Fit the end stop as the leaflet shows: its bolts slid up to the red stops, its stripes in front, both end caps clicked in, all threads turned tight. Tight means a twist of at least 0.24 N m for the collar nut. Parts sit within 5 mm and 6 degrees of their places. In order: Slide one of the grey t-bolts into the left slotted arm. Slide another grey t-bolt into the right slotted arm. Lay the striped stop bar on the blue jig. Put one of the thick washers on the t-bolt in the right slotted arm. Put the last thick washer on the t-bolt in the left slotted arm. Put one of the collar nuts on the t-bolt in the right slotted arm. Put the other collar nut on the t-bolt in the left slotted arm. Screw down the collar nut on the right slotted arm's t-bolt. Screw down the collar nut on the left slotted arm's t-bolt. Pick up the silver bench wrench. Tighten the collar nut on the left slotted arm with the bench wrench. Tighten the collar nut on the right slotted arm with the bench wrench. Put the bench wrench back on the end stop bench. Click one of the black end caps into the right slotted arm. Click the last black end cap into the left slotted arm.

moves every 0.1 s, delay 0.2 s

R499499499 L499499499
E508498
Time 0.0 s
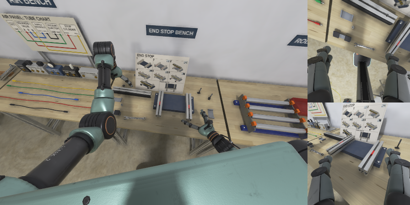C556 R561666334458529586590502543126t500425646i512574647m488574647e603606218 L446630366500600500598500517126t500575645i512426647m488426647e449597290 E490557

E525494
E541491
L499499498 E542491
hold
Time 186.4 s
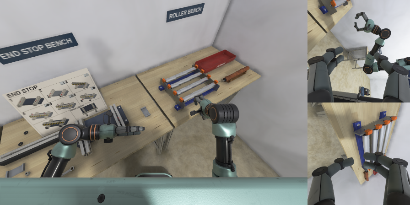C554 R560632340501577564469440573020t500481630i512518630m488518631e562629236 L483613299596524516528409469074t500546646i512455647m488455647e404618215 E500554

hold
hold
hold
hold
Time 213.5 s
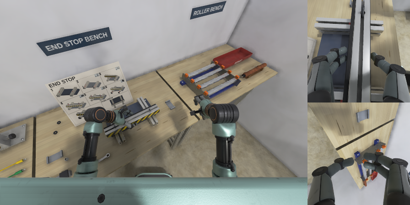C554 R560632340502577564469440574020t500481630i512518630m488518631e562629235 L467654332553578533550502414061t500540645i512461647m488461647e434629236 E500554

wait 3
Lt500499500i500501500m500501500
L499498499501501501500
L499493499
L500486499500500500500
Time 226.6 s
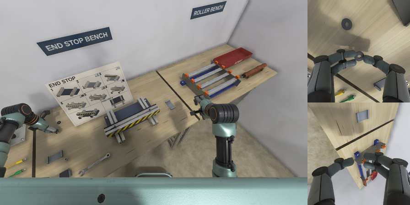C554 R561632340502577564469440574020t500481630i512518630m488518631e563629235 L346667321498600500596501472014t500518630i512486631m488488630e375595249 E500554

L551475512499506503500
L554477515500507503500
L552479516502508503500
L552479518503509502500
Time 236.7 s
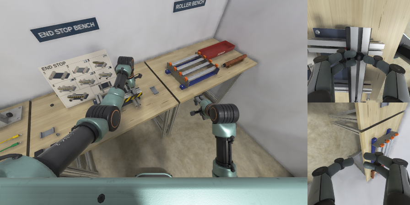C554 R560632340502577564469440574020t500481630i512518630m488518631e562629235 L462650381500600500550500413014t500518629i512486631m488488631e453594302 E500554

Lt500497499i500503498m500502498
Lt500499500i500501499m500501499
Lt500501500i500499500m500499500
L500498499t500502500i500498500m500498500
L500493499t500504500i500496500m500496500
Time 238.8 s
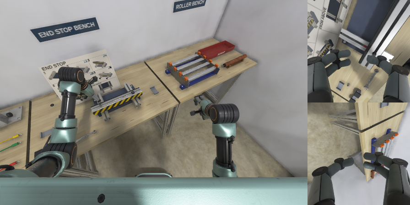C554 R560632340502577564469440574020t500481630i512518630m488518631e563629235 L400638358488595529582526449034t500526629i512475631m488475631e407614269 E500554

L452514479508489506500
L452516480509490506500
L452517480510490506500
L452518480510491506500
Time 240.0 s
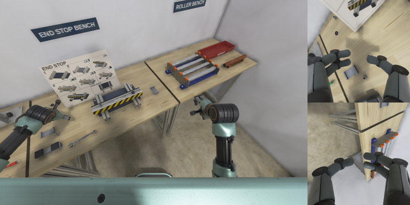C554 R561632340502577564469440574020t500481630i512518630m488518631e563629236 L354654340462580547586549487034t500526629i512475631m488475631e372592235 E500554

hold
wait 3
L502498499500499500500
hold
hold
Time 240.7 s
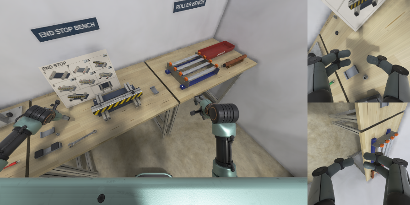C554 R561632340502577564469440574020t500481630i512518630m488518631e562629235 L354654340462580546586549487034t500526629i512475631m488475631e372592235 E500554

hold
L501499499 B502503500
B508510500
B516521500
B525532500
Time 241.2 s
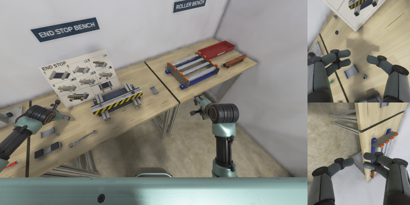C554 R560632341501577564469439573020t500481630i512518630m488518631e561629236 L354654340461580546586549487034t500526629i512475631m488475631e371593236 E500554

B532541500
B537547500
B540551499
B540551499
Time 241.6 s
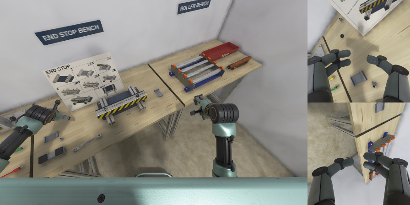C554 R560632341502577564469439573020t500481630i512518630m488518631e562629236 L354654340461580546586549487034t500526629i512475631m488475631e372593235 E500554

B538549500
B535545500
B529538500
B521528500
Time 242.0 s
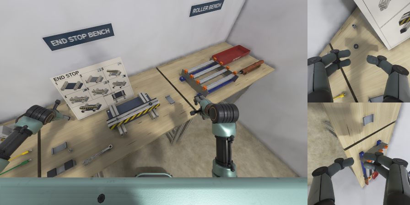C554 R561632340502577564469440574020t500481630i512518630m488518631e561629237 L354654340462580546586549487034t500526629i512475631m488475631e370592236 E500554

B513517500
B505506499
hold
hold
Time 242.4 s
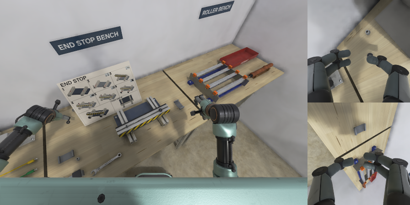C554 R562632339502577564469440574020t500481630i512518630m488518631e565629234 L356655339462580546587548487034t500526629i512475631m488475631e374592233 E500554

hold
hold
hold
hold
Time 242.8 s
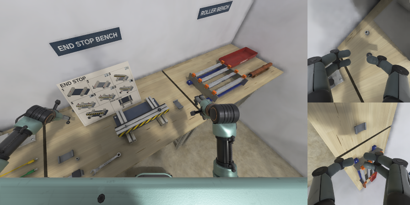C554 R560632340502577564469440574020t500481630i512518630m488518631e562629236 L354654340462580546586549487034t500526629i512475631m488475631e372593235 E500554

hold
hold
hold
L500500499498500498500
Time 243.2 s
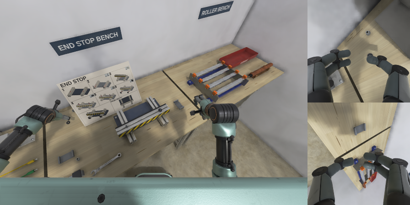C554 R561632340502577564469440574020t500481630i512518630m488518631e563629235 L354654340462580546586549487034t500526629i512475631m488475631e372592235 E500554

L499503499495500496500
L499506499490500492500
L499508498485500488500
L498510499480500484500
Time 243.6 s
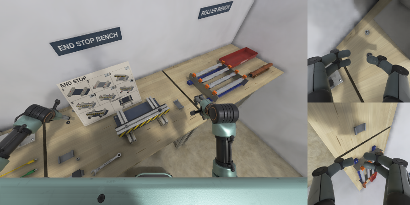C554 R561632340502577564469440574020t500481630i512518630m488518631e563629236 L354656340466585540589543484034t500526629i512475631m488475631e373594237 E500554

L498512499478500482500
L499512499479500482500
L500510499482500485500
L500507499487500490500
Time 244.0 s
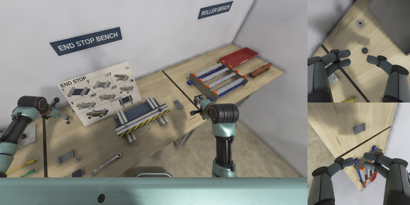C554 R561632340502577564469440574020t500481630i512518630m488518631e562629235 L353661339489598513596514476034t500526629i512475631m488475631e379599254 E500554

L501504498492500494500
hold
hold
hold
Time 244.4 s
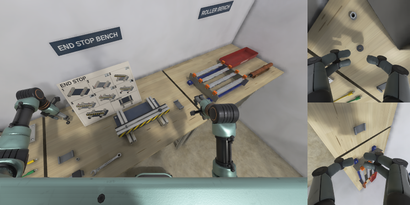C554 R561632340502577564469440574020t500481630i512518630m488518631e563629235 L354664338501600500597499475034t500526629i512475631m488475631e384599264 E500554

hold
hold
hold
hold
L502504499
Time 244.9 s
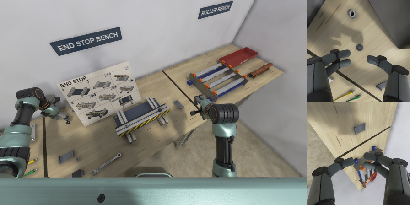C554 R561632340502577564469440574020t500481630i512518630m488518631e563629235 L353664338500600500597500475034t500526629i512475631m488475631e384600264 E500554

L502512499
L502521499
L502526500
L502524499
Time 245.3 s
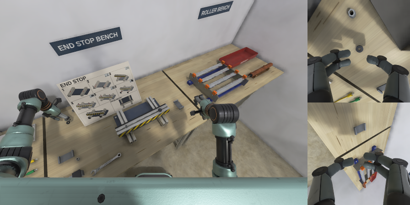C554 R561632340502577564469440574020t500481630i512518630m488518631e562629235 L354669338500600500597500475034t500526629i512475631m488475631e386601266 E500554

L502516499
L501507499
hold
hold
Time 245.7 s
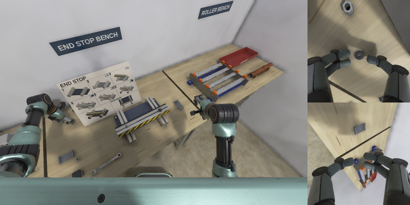C554 R561632340502577564469440574020t500481630i512518630m488518631e562629235 L354677338500600500597500475034t500526629i512475631m488475631e389602268 E500554

hold
L500499499
L500501499
L500502499
L501503498
L501503498500501500500
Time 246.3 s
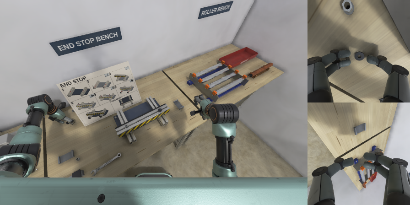C554 R561632340502577564469440574020t500481630i512518630m488518631e563629235 L354678338500600500597500475034t500526629i512475631m488475631e389602268 E500554

L501503498
L501498499500500500500
hold
hold
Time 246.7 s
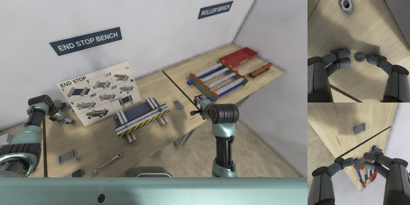C554 R560632340502577564469440574020t500481630i512518630m488518631e562629235 L354678338500600500597500474034t500526629i512475631m488475630e389603269 E500554

hold
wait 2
Lt500495500i500505500m500505500
hold
Li500505500m500505500
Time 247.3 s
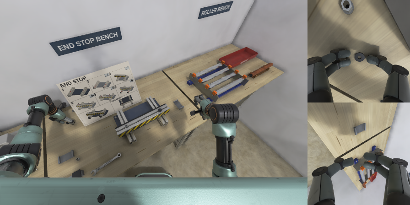C554 R561632340502577564469440574020t500481630i512518630m488518631e562629235 L354678338500600500597500474033t500525629i512475631m488476631e389602269 E500554

Lt500497500i500505500m500505500
Li500505500m500505500
Lt500498500i500505500m500505500
Lt500497500i500505500m500505500
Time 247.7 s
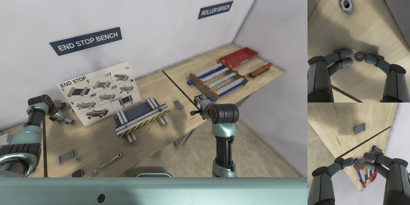C554 R561632340502577564469440574020t500481630i512518630m488518631e563629235 L354678338500600500597500474022t500521629i512481631m488481631e389602269 E500554

Lt500497500i500505500m500505500
Lt500496500i500505500m500505500
Lt500499500i500502500m500502500
Lt500499499i500502499m500501499
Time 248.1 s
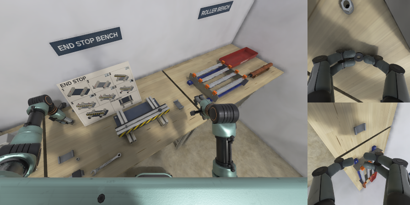C554 R561632340502577564469440574020t500481630i512518630m488518631e562629235 L354678338500600500597500474015t500518630i512486631m488486631e389602269 E500554

L501500499t500497498i500503498m500503498
hold
Lt500496498i500504498m500504498
Lt500496499
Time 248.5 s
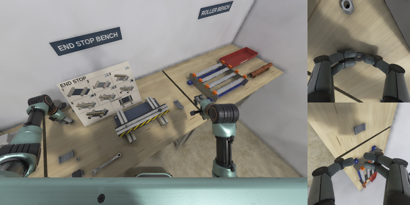C554 R561632340502577564469440574020t500481630i512518630m488518631e562629235 L354678338500600500597500474014t500518629i512487631m488487631e389602269 E500554

L501500499
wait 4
L501495499
L501490499
L501480499
L503471498501500500500
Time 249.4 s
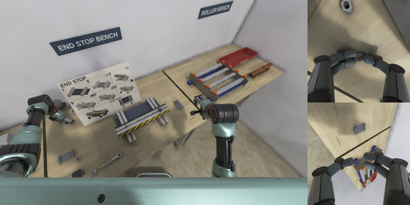C554 R561632340502577564469440574020t500481630i512518630m488518631e563629235 L354676338500600500597500474014t500518630i512487631m488487631e388602268 E500554

L509464492505502497500
L518462487510504494500
L528462485511506495500
L539461486509507499500
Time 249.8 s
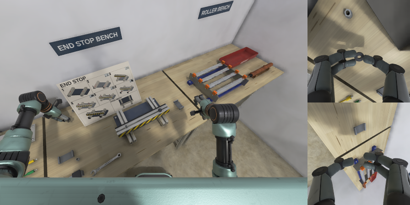C554 R561632340502577564469440574020t500481630i512518630m488518631e563629235 L359662335504599509596499471014t500518630i512487631m488487631e380599256 E500554

L548463491506508502500
L553465498505508503500
L554469506506509503500
L553473512507509503500
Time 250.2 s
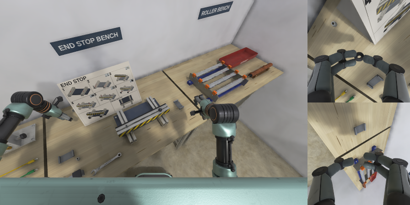C554 R561632340502577564469440574020t500481630i512518630m488518631e563629236 L378648334502598518592505460014t500518630i512487631m488487631e372591244 E500554

L552477518508510503500
L551480524509512502500
L550483529510513503500
L548486532510513504500
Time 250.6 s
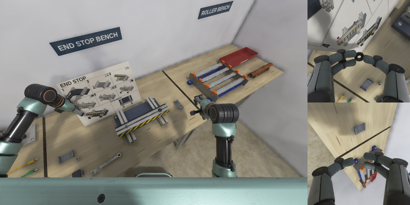C554 R561632340502577564469440574020t500481630i512518630m488518631e562629236 L399639342502596529584514447014t500518630i512487631m488487631e381603249 E500554

L548488534510512504500
L548490536510512504500
L546491535509512504500
L548491535509511504500
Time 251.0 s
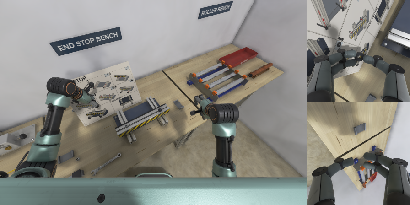C554 R560632340502577564469440574020t500481630i512518630m488518631e562629235 L418634357503591542572527436014t500518630i512487631m488487631e405617261 E500554

L548491535509510504500
L548491535509510503500
L546491534509509504500
L541492530509508505500
